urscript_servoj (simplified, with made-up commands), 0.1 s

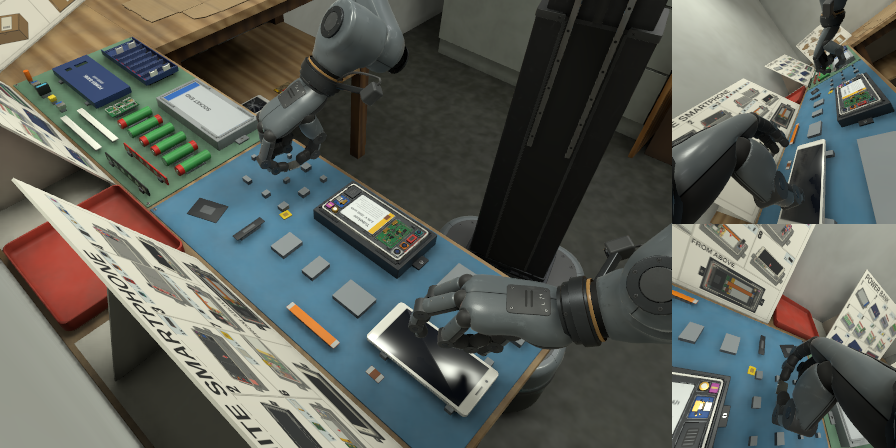R joints -11 56 -33 121 -2 -74 92, 429 -334 57, 0 0 -100, 77 -64 0, 6, tips 17 29 108, 25 59 109, 6 44 71, -13 40 63. L joints 85 31 -123 61 -146 -32 -119, 596 -2 74, 10 -33 -94, -25 91 -34, 60, tips 17 -8 124, 27 -84 125, 6 -85 124, -13 -41 67. Torso joints 752. Camera 934 34 604, -58 -33 -74, -49 87 -1
right: servoj([-0.1980, 0.9723, -0.5763, 2.1128, -0.0307, -1.2991, 1.5990])
right: rq_move(239)
right: set_thumb([0.017, 0.029, 0.108])
right: set_index([0.025, 0.059, 0.109])
right: set_middle([0.006, 0.044, 0.071])
right: set_ring([-0.013, 0.040, 0.063])
left: servoj([1.4914, 0.5334, -2.1391, 1.0662, -2.5483, -0.5570, -2.0775])
left: rq_move(95)
left: set_thumb([0.017, -0.008, 0.124])
left: set_index([0.027, -0.084, 0.125])
left: set_middle([0.006, -0.085, 0.124])
left: set_ring([-0.013, -0.041, 0.067])
set_torso([0.752])

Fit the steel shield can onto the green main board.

right: servoj([-0.1147, 0.8894, -0.6850, 2.1210, -0.0826, -1.3645, 1.5765])
right: rq_move(244)
right: set_thumb([0.017, 0.030, 0.106])
right: set_index([0.025, 0.058, 0.108])
left: servoj([1.4897, 0.5319, -2.1390, 1.0634, -2.5489, -0.5583, -2.0772])
left: set_index([0.027, -0.085, 0.125])
left: set_middle([0.006, -0.086, 0.124])
